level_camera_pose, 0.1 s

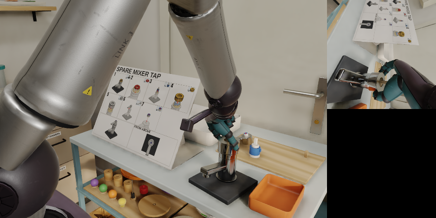R 173 332 695, 49 86 17, -32 0 95, 52, tips 15 11 124, 24 79 125, 7 78 125, -10 40 61, -21 40 55. Base. Camera 462, 0 32 95, 100 1 0
R543583424549586517468500595052t500500500i500500500m500500500r500500500l500500500 B500500500

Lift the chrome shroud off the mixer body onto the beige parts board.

R543583424549586516468500595037t501510499i500494499m500492498r500500497l500500498
